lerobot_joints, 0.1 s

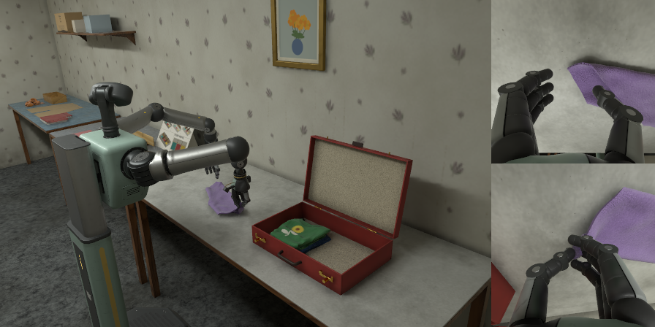R joints 105 44 -115 106 -67 5 61, 538 -221 72, 8 8 -99, -1 100 8, 1, tips 0 -5 143, 23 2 145, 0 13 149, -23 1 145. L joints 105 13 -131 62 -64 27 -142, 673 194 72, 2 4 -100, -20 -98 -5, 62, tips 0 41 145, 23 -40 147, 0 -39 147, -23 -40 147. Torso joints 686. Base. Camera -530 -1569 949, 59 72 -36, 76 -65 -6
{"right_j1.pos": 105.3, "right_j2.pos": 44.0, "right_j3.pos": -115.0, "right_j4.pos": 105.8, "right_j5.pos": -66.7, "right_j6.pos": 4.6, "right_j7.pos": 60.8, "right_grip.pos": 1, "right_thumb_x.pos": 0.0, "right_thumb_y.pos": -5.3, "right_thumb_z.pos": 143.1, "right_index_x.pos": 23.0, "right_index_y.pos": 1.7, "right_index_z.pos": 144.7, "right_middle_x.pos": 0.0, "right_middle_y.pos": 13.3, "right_middle_z.pos": 148.6, "right_ring_x.pos": -23.0, "right_ring_y.pos": 1.5, "right_ring_z.pos": 144.7, "left_j1.pos": 105.1, "left_j2.pos": 13.4, "left_j3.pos": -130.7, "left_j4.pos": 62.1, "left_j5.pos": -64.1, "left_j6.pos": 27.3, "left_j7.pos": -141.8, "left_grip.pos": 49, "left_thumb_x.pos": 0.0, "left_thumb_y.pos": 40.9, "left_thumb_z.pos": 144.8, "left_index_x.pos": 23.0, "left_index_y.pos": -39.5, "left_index_z.pos": 146.6, "left_middle_x.pos": 0.0, "left_middle_y.pos": -39.0, "left_middle_z.pos": 146.6, "left_ring_x.pos": -23.0, "left_ring_y.pos": -40.0, "left_ring_z.pos": 146.6, "t1.pos": 685.9, "forward.pos": 0.0, "left.pos": 0.0, "turn_left.pos": 0.0}

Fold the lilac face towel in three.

{"right_j1.pos": 105.2, "right_j2.pos": 43.9, "right_j3.pos": -115.0, "right_j4.pos": 105.7, "right_j5.pos": -66.7, "right_j6.pos": 4.6, "right_j7.pos": 60.8, "right_grip.pos": 0, "right_thumb_x.pos": 0.0, "right_thumb_y.pos": 1.2, "right_thumb_z.pos": 140.4, "right_index_x.pos": 23.0, "right_index_y.pos": 2.4, "right_index_z.pos": 144.7, "right_middle_x.pos": 0.0, "right_middle_y.pos": 1.7, "right_middle_z.pos": 144.0, "right_ring_x.pos": -23.0, "right_ring_y.pos": 1.3, "right_ring_z.pos": 144.7, "left_j1.pos": 103.0, "left_j2.pos": 13.3, "left_j3.pos": -130.4, "left_j4.pos": 61.8, "left_j5.pos": -62.8, "left_j6.pos": 26.6, "left_j7.pos": -141.3, "left_grip.pos": 44, "left_thumb_x.pos": 0.0, "left_thumb_y.pos": 37.8, "left_thumb_z.pos": 144.7, "left_index_x.pos": 23.0, "left_index_y.pos": -37.2, "left_index_z.pos": 146.6, "left_middle_x.pos": 0.0, "left_middle_y.pos": -36.8, "left_middle_z.pos": 146.6, "left_ring_x.pos": -23.0, "left_ring_y.pos": -37.7, "left_ring_z.pos": 146.6, "t1.pos": 685.9, "forward.pos": 0.0, "left.pos": 0.0, "turn_left.pos": 0.0}
